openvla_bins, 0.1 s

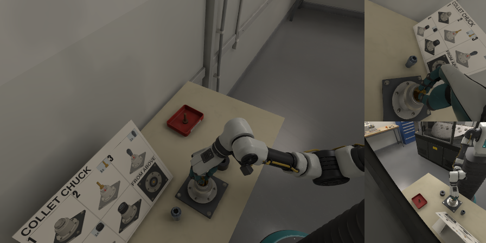R 72 195 757, 3 65 76, -96 24 -16, 4, tips 15 36 124, 24 54 125, 7 56 125, -11 43 56, -22 42 51. Base. Camera 815, -3 -65 -76

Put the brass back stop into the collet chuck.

128 129 129 128 128 128 0 128 128 128 128 128 128 128 128 128 128 128 128 128 128 128 128 128 128
